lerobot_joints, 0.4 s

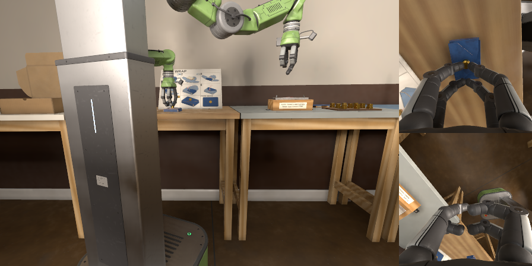R joints 47 -12 63 63 64 -152 -155, 364 -498 990, 0 0 -100, -99 14 0, 0, tips 1 0 147, 18 11 109, -18 11 109, -18 -11 108. L joints -13 -23 46 74 40 -118 54, 412 118 842, 0 0 -100, -100 0 0, 5, tips 18 11 146, 18 -10 145, -18 -5 146, -18 7 146. Torso joints 805. Base. Camera -546 -490 909, 89 39 -21, 40 -92 -1
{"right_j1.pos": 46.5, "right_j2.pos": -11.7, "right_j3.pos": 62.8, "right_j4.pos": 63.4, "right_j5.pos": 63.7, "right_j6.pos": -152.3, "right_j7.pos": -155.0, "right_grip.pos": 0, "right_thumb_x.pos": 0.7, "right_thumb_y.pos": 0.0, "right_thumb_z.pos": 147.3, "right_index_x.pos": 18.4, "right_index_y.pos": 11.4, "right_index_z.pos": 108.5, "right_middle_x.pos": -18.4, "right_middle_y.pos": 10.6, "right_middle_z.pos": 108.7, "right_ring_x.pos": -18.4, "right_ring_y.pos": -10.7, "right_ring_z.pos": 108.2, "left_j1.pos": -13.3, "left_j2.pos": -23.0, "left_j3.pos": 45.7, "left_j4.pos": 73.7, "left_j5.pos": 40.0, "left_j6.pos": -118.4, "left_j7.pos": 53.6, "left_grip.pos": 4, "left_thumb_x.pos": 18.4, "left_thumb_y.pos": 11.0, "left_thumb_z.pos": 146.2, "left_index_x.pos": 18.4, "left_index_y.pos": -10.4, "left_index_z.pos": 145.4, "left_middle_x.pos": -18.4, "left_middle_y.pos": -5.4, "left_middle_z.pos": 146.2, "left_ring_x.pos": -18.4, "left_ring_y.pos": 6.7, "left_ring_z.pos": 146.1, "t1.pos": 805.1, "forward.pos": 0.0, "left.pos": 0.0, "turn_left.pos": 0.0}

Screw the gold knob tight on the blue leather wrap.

{"right_j1.pos": 46.4, "right_j2.pos": -11.6, "right_j3.pos": 62.8, "right_j4.pos": 63.3, "right_j5.pos": 63.7, "right_j6.pos": -152.3, "right_j7.pos": -154.9, "right_grip.pos": 0, "right_thumb_x.pos": 0.7, "right_thumb_y.pos": -0.4, "right_thumb_z.pos": 147.1, "right_index_x.pos": 18.4, "right_index_y.pos": 11.3, "right_index_z.pos": 108.8, "right_middle_x.pos": -18.4, "right_middle_y.pos": 10.2, "right_middle_z.pos": 109.2, "right_ring_x.pos": -18.4, "right_ring_y.pos": -11.5, "right_ring_z.pos": 108.7, "left_j1.pos": -13.8, "left_j2.pos": -17.4, "left_j3.pos": 40.2, "left_j4.pos": 73.9, "left_j5.pos": 40.4, "left_j6.pos": -119.2, "left_j7.pos": 2.5, "left_grip.pos": 0, "left_thumb_x.pos": 18.2, "left_thumb_y.pos": 5.9, "left_thumb_z.pos": 144.4, "left_index_x.pos": 18.4, "left_index_y.pos": -3.9, "left_index_z.pos": 143.2, "left_middle_x.pos": -18.4, "left_middle_y.pos": 1.1, "left_middle_z.pos": 143.2, "left_ring_x.pos": -18.4, "left_ring_y.pos": 0.3, "left_ring_z.pos": 143.3, "t1.pos": 804.8, "forward.pos": 0.2, "left.pos": -0.1, "turn_left.pos": 0.0}
